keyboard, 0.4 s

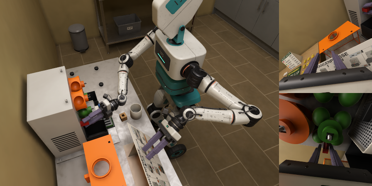R -307 935 595, -76 0 -66, -1 100 0, 36. L 36 842 376, -71 50 -50, -24 50 83, 52. Base. Camera 1190, 0 75 66, 100 0 0

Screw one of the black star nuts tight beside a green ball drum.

R> d40 f1 w44 i2 e2 l5
